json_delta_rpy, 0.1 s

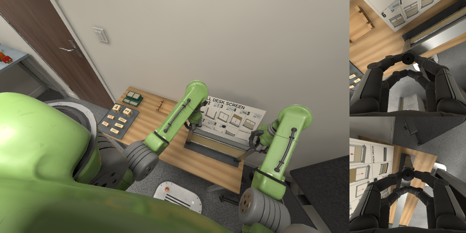R 458 -238 1036, 0 0 -100, -96 -27 0, 19, tips 18 -17 146, 18 19 146, -18 5 142, -18 -5 142. L 436 86 1037, 0 0 -100, -48 -88 0, 19, tips 18 18 146, 18 -17 146, -18 -5 142, -18 5 142. Base. Camera 96 27 1653, 49 21 -85, 40 -92 0

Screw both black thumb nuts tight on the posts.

{"right": {"position": {"x": 4.3, "y": -0.6, "z": 0.0}, "rotation": {"roll": 0.0, "pitch": 0.1, "yaw": -12.6}, "grip": 0.04}, "left": {"position": {"x": 2.7, "y": 2.7, "z": -0.1}, "rotation": {"roll": 0.0, "pitch": 0.0, "yaw": -12.5}, "grip": 0.03}}
